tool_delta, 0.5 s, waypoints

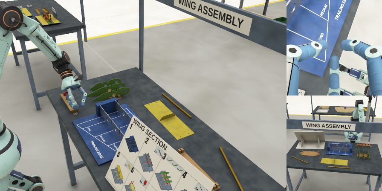R -319 806 1146, 38 69 -61, -86 2 -51, 26, tips 0 -21 146, 18 11 146, -18 10 146. Base. Camera 939, 0 54 84, 100 -1 0

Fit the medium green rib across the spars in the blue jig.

R453427470548498452499t500500500i500500500m500500500 B500500500
